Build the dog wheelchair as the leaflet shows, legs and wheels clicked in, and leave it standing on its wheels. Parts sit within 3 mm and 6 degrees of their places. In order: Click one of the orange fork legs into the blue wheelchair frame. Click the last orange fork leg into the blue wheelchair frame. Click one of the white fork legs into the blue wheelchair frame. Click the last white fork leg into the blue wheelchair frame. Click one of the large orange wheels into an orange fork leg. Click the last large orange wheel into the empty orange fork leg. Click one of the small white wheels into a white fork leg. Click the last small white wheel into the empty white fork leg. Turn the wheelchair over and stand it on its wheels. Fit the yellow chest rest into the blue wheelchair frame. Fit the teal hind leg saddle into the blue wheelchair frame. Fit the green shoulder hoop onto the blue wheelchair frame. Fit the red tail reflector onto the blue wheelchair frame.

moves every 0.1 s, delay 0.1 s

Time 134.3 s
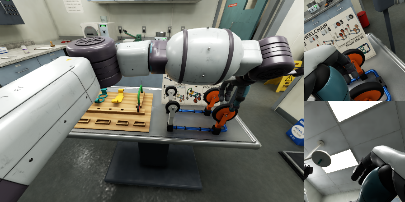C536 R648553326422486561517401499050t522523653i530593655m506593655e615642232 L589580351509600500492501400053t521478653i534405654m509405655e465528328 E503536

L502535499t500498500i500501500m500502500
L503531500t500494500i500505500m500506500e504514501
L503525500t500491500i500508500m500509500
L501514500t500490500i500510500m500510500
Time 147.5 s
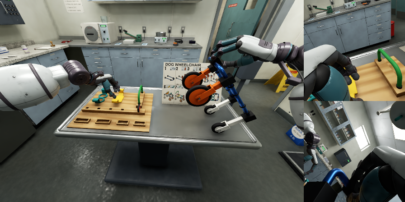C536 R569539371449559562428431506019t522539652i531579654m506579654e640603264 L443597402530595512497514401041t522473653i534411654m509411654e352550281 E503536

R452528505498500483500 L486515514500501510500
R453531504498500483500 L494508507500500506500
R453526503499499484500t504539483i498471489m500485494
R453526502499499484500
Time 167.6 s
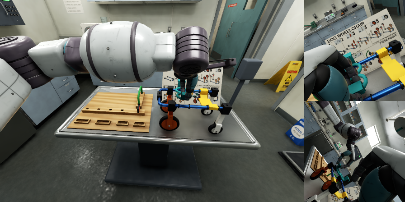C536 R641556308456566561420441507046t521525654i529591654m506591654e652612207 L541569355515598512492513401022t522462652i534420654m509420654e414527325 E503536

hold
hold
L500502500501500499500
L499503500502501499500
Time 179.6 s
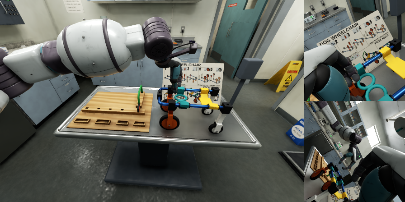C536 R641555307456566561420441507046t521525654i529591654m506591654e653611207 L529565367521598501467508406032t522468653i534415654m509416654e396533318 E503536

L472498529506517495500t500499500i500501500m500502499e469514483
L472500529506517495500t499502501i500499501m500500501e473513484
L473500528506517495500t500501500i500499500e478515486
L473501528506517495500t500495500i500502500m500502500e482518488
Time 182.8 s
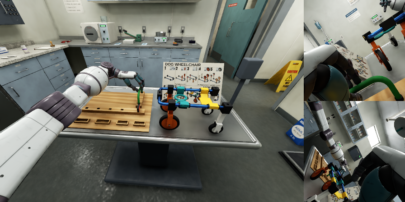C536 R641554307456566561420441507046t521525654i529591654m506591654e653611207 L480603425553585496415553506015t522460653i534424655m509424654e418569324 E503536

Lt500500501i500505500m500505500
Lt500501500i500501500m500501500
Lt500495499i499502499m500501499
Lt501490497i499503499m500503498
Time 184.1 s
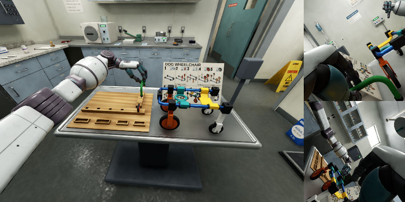C536 R641554307456566561420441507046t521525654i529591654m506591654e653611207 L488582421552585497415553505009t521457653i534428655m509428654e412565323 E503536

L528458485e495486501
L529458485500501499500e500486502
L530459484e503488503
L532460484e504487503
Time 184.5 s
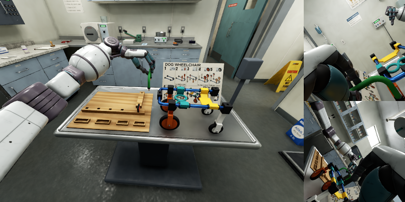C536 R641555307456566561420441507046t521525654i529591654m506591654e653611207 L500564415552585497415552506009t521457653i534428655m509428654e410559323 E503536

L536465482e505488503
L540472479e507491504
L543480478e508496503
L545488477e510499504
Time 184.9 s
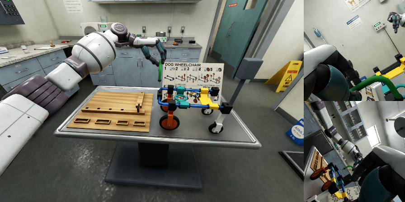C536 R641555307456566561420441507046t521525654i529591654m506591654e653611207 L516549407553585496415553506009t521457653i534428655m509428654e412554324 E503536

L547495476500501499500e512503503
L547498475e514503504
L547500476e514502504
L547500476
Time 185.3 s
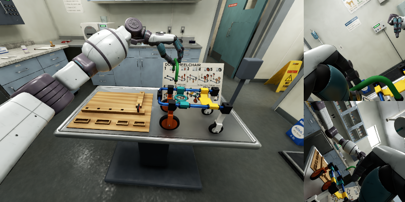C536 R641555307456566561420441507046t521525654i529591654m506591654e653611207 L536546397553585496415553507009t521457653i534428655m509428654e417554326 E503536

L547501475
L547501475500501500500e520499504
L548502475e522497504
L548502476e523498504
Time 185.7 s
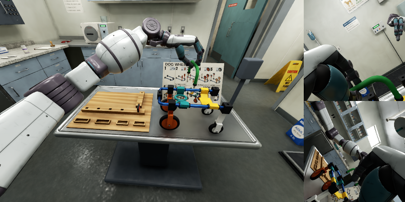C536 R641555307456566561420441507046t521525654i529591654m506591654e653611207 L556546386553585496415553507009t521457653i534428655m509428654e425554328 E503536

L547504476e523499504
L547504476e524499503
L545503477e526498503
L538506480e522500502
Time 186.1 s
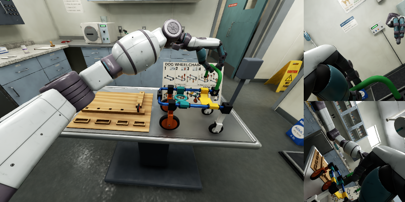C536 R641555307456566561420441507046t521525654i529591654m506591654e653611207 L577547375553585495415553508009t521457653i534428655m509428654e436553329 E503536

L525513487e512505500
L512516493
L503510498
hold
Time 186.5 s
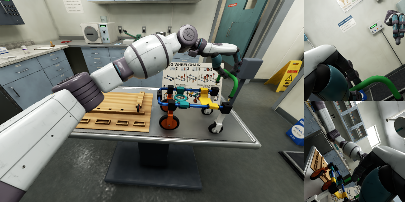C536 R641555307456566561420441507046t521525654i529591654m506591654e653611207 L589552369553585496415553508009t521457653i534428655m509428654e442554330 E503536

hold
hold
L500503501500501500500
L500506501501501499500
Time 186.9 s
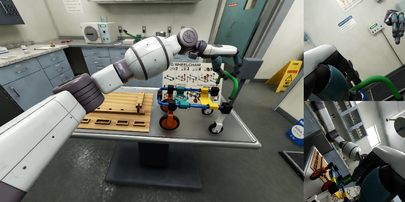C536 R641555307456566561420441507046t521525654i529591654m506591654e653611207 L589553369553585496416553508009t521457653i534428655m509428654e442555330 E503536

L500510501
L500511500500500500500
L500508500
hold
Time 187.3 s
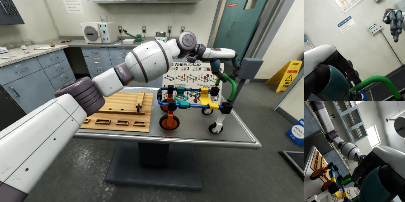C536 R641555307456566561420441507046t521525654i529591654m506591654e653611207 L589556369553584496416554509009t521457653i534428655m509428654e442558329 E503536

hold
hold
L499503500
L499506500
L500508500
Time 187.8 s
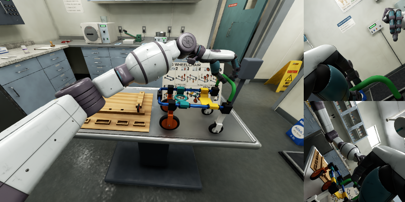C536 R641555307456566561420441507046t521525654i529591654m506591654e653611207 L589558369553584496416553509009t521457653i534428655m509428654e442558329 E503536

L500507500t500491498i499504499m500504499
L500505500t500497499i500501499m500501499
Lt500501500i500499500m500499500
L500501500
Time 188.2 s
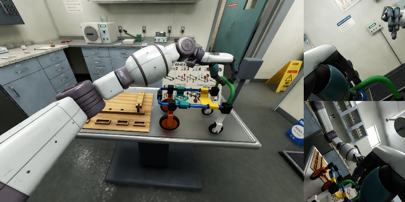C536 R641555307456566561420441507046t521525654i529591654m506591654e653611207 L589560369553584496416554509010t521458653i533427655m509427655e442560329 E503536

Lt500501500i500499500m500499500
Lt500501500i500499500m500499500
Lt500503500i500497500m500497500
Lt500506500i500494500m500494500
Lt500504500
hold
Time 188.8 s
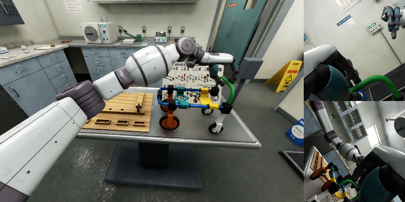C536 R641555307456566561420441507046t521525654i529591654m506591654e653611207 L589561369553584496416553509018t521462653i534423655m509423655e442560329 E503536

hold
hold
L499498500t500502500i500499500m500499500
L494488501t500503500i500497500m500497500e495491501
L487479501t500502500i500499500m500499500e491485502
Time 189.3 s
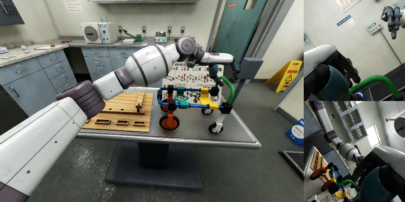C536 R641555307456566561420441507046t521525654i529591654m506591654e653611207 L589560369553584496416553509024t521464653i534420655m509420655e442560329 E503536

L474479502503499502500i500499500m500499500e478484500
L462486502506498504500e466486498
L452496504508498505500e457488495
L449504504509498506500e453490492
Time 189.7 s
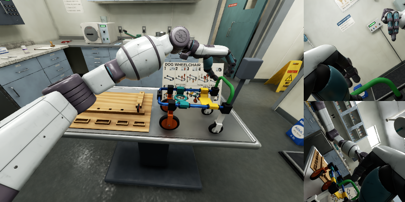C536 R641555307456566561420441507046t521525654i529591654m506591654e652611207 L578553370551586500414551510027t521466653i534418655m509418655e432554329 E503536

L448507504510497506500e453491490
L448508504510497507500e454492488
L447507504510497507500e455492486
L447507503510497507500e456492484
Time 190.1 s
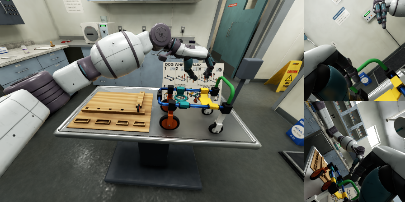C536 R641555307456566561420441507046t521525654i529591654m506591654e653611207 L556555373543589516410541513028t521466653i534418655m509418655e412550325 E503536

L448508504510497507500e457493482
L448508504510497507500e461493482
L448508504510497508500e460494479
L448508504510497507500e462495478
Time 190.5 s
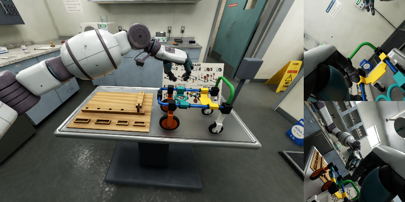C536 R641555307456566561420441507046t521525654i529591654m506591654e653611207 L532559375533589532406530514028t521466653i534418655m509418655e393548317 E503536

L448508504510497507500e462497476
L448512504510497507500e464499475
L451517504510497507500e466502474
L455525504509497506500e469506474
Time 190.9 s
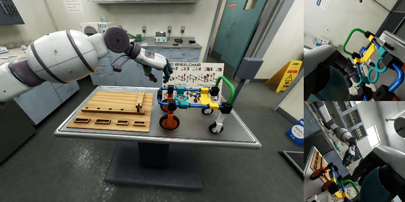C536 R641554307456566561420441507046t521525654i529591654m506591654e653611207 L509562377522585547403518513028t521466653i534418655m509418655e376546306 E503536

L461535503507498505500e473511475
L468542503506498504500e477514477
L474548503505498504500e483516481
L479550502504499503500e487518484
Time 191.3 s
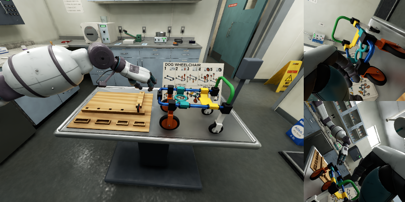C536 R641555307456566561420441507046t521525654i529591654m506591654e653611207 L492576379514580558401510511028t521466653i534418655m509418655e364551295 E503536

L482551501503499503500e488517485
L482550501503499503500
L485540501503499502500
L489530501502499501500
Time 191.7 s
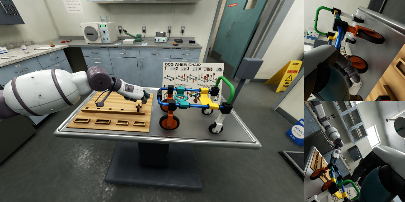C536 R641555307456566561420441507046t521525654i529591654m506591654e653611207 L483598380510578562401504510028t521466653i534418655m509418655e359558289 E503536

L495515500
L498505500
hold
hold
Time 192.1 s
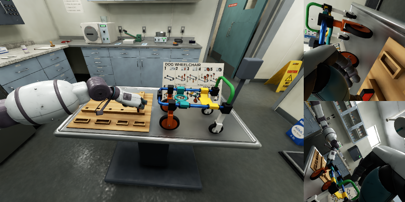C536 R641555307456566561420441507046t521525654i529591654m506591654e653611207 L480606380509576564401503509028t521466653i534418655m509418655e357562286 E503536

L501507505
L501514509
L501518512
L501518513501500500500t500498500i500502500m500502500
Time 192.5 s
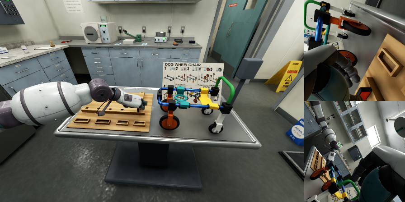C536 R641555307456566561420441507046t521525654i529591654m506591654e653611207 L480610383509577564400503509028t521466653i534418655m509418655e358563287 E503536

L502516512t500495500i500505500m500506500e506504506
L501512510t500492500i500509500
L501506506t500496500i500505500m500506500
Lt500496500i500506500m500506500
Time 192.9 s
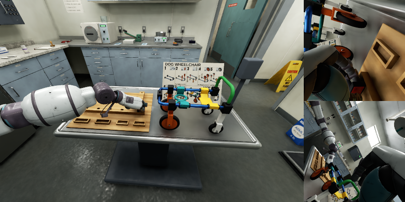C536 R641554307456566561420441507046t521525654i529591654m506591654e653611207 L480616388509576564401503509016t521460653i534424655m509423655e361565289 E503536

L500501500t500496500
Li500505500m500505500
Lt500498500i500506500m500506500
Lt500498499i500502499m500502499
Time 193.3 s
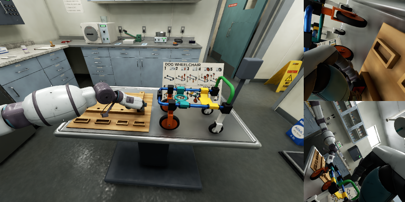C536 R641554307456566561420441507046t521525654i529591654m506591654e653611207 L481616388509576564401504509009t521458654i534428655m509428655e361566290 E503536

Lt501493498i499503498m500503498
Lt501487496i499504498m499503497
Lt501487496i499505498m499505497
L500499500
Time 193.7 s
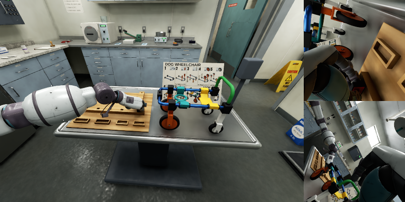C536 R641554307456566561420441507046t521525654i529591654m506591654e653611207 L481616388509576564401504509008t521457653i533429655m509429654e361566290 E503536

L500491500i499506498
L500481500t501491497i499505498m500505498
L501473500t501492498i499504499m500504499
L503470499
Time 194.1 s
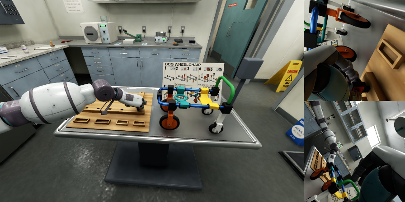C536 R641554307456566561420441507046t521525654i529591654m506591654e653611207 L481610388509576564400503509007t521457653i533429654m509429654e361564290 E503536

L506464497e501485504
L509457497m500504498e502481506
L510453496e504480508
L511452496e504481508
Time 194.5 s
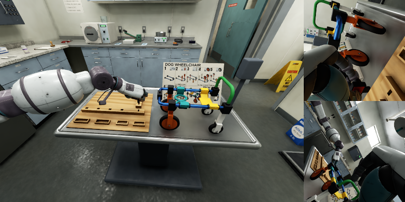C536 R641555307456566561420441507046t521525654i529591654m506591654e653611207 L483594387509576564400503509008t521457653i533428655m509429655e361558291 E503536

L511451496e506481509
L512452495e508481510
L516454493499501500500e509480511
L522458491
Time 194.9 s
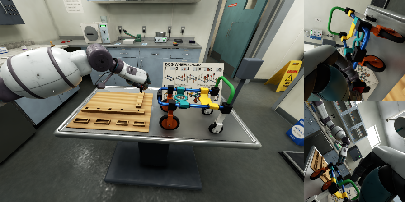C536 R641555307456566561420441507046t521525654i529591654m506591654e653611207 L488573385509576564400503509008t521457653i533429655m509429655e364550295 E503536

L531471488500501500500
L540485485
L543496484500501500500e524494520
L540501485e523495518
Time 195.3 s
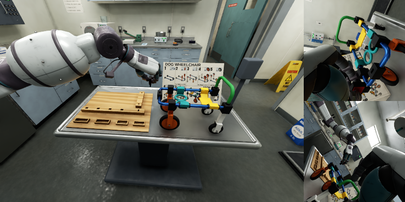C536 R641554307456566561420441507046t521525654i529591654m506591654e653611207 L503562379510576564401503511008t521457653i533429655m509429655e371544302 E503536

L526509489
L512515494
L503512499
L500505500
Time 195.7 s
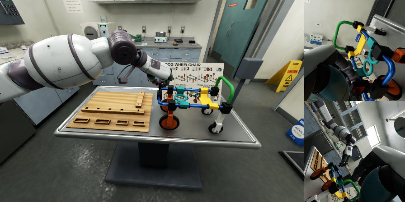C536 R641555307456566561420441507046t521525654i529591654m506591654e653611207 L513566375510576564401503511008t521457653i533429655m509429655e378544308 E503536

L500501500500501500500
hold
hold
L500502501499502500500
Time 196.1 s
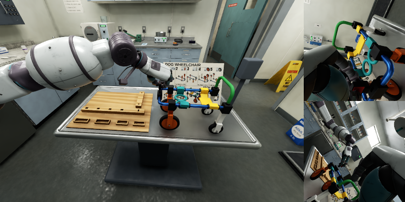C536 R641555307456566561420441507046t521525654i529591654m506591654e653611207 L513567375510576564401503512008t521457653i533429655m509429655e378545308 E503536

L501504502499503501500
L501508502499502501500
L501510501
hold
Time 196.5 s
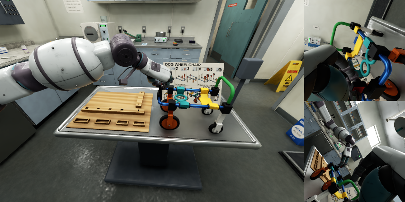C536 R641555307456566561420441507046t521525654i529591654m506591654e653611207 L513570376511577562401502515008t521457653i533429655m509429655e378546308 E503536

hold
L499500500
hold
L500500500
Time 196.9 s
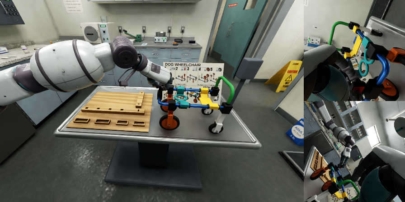C536 R641555307456566561420441507046t521525654i529591654m506591654e653611207 L513571376511577562401503515008t521457653i533429655m509429655e378547308 E503536

hold
L500502500
L500505500
L500507500
L500508500
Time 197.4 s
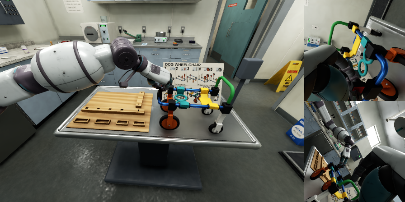C536 R641555307456566561420441507046t521525654i529591654m506591654e653611207 L513572376511577562401502515008t521457653i533429655m509429655e378547308 E503536

L500507500t500496499i500502499m500502499
Lt499500500i500501500m500501500
Lt500501500i500499500m500499500
Lm500499500
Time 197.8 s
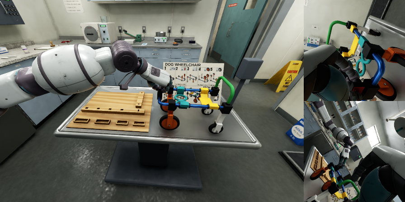C536 R641555307456566561420441507046t521525654i529591654m506591654e653611207 L513574376511577562401503515010t521459653i533428655m509428655e378549308 E503536

Lt500501500i500498500m500498500
hold
Lt500505500i500495500m500495500
Lt501506500i500494500m500494500
Lt501504500
hold
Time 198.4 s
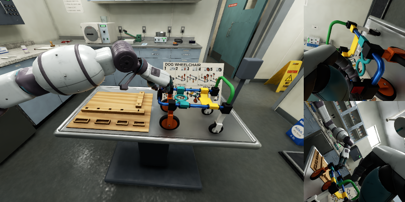C536 R641555307456566561420441507046t521525654i529591654m506591654e653611207 L513574376511577562401503515020t521463653i533422655m509423655e378549308 E503536

hold
hold
L499494497t500502500i500497500m500497500
L498484490e497488498
L492473483e490483493
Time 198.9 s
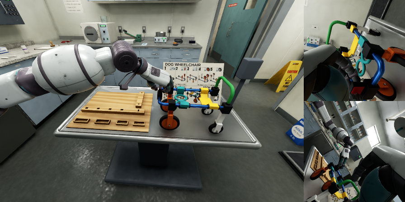C536 R641555307456566561420441507046t521525654i529591654m506591654e653611207 L513573375511577562401503515023t522464653i534420655m509421655e378548307 E503536

L483466478t500505500i500496500m500495500e482483487
L473463477t500508500i500493500m500492500e478483482
L467465477t500511500i500490500m500490500e475485478
L469469480m500492500e476488478
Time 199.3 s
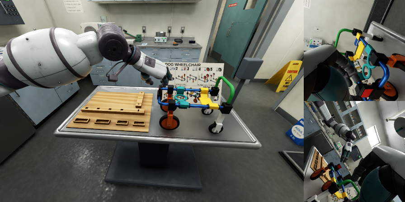C536 R641555307456566561420441507046t521525654i529591654m506591654e653611207 L506560367511577563401502515034t521469653i534415655m509415655e371541302 E503536

L475477485e480490481
L485485491
L493494497
hold
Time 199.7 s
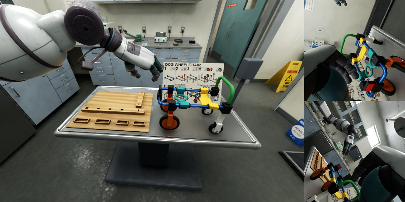C536 R641555307456566561420441507046t521525654i529591654m506591654e653611207 L496549360512577563401503515049t521477653i534407655m509407655e363537295 E503536

hold
hold
hold
hold
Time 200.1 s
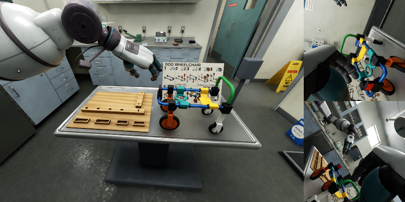C536 R641555307456566561420441507046t521525654i529591654m506591654e653611207 L495549360511577562401503515049t521477653i534407655m509407655e363537294 E503536

hold
hold
hold
hold
